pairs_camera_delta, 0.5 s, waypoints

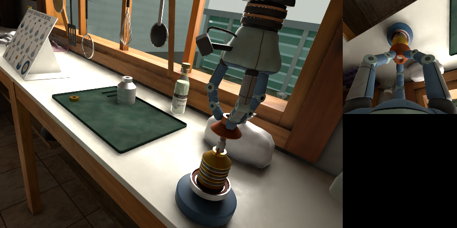R 106 5 381, -18 90 41, 12 -39 91, 22, tips 0 -19 147, 17 9 147, -17 10 146. Base. Camera 351, 16 -90 -41

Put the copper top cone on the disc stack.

position x=-3 y=+13 z=+6 rotation rx=-0.5 ry=+0.1 rz=-0.3 grip=-15 thumb thumb_x=+0 thumb_y=+6 thumb_z=-2 index index_x=-7 index_y=-5 index_z=-4 middle middle_x=+5 middle_y=-4 middle_z=-2 | base forward=+0 left=+0 turn_left=+0.0
